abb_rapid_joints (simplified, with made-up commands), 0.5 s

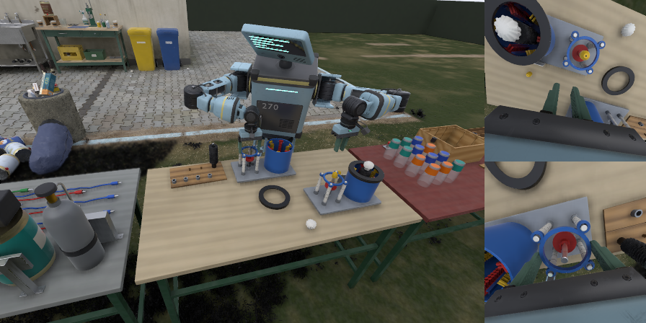R joints 108 37 -99 127 -97 83 -115, 356 -123 156, 0 1 -100, 43 -90 0, 93. L joints 123 65 -95 120 -81 94 85, 407 307 272, 0 0 -100, 50 -86 0, 23. Torso joints 460. Base. Camera 1372 8 833, -79 -13 -59, -19 98 4
T_ROB_R: MoveAbsJ [108.1,36.9,-99.0,127.0,-97.3,82.5,-115.1], v10, fine, tool0;
T_ROB_R: g_MoveTo 93.0;
T_ROB_L: MoveAbsJ [123.3,65.1,-94.5,120.3,-81.5,93.8,85.5], v10, fine, tool0;
T_ROB_L: g_MoveTo 22.7;
Set_torso [460.2];
Set_base [0.0,0.0,0.0];

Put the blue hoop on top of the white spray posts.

T_ROB_R: MoveAbsJ [107.9,36.8,-99.1,127.0,-97.7,82.5,-114.5], v10, fine, tool0;
T_ROB_R: g_MoveTo 104.7;
Set_base [0.0,-0.2,0.0];
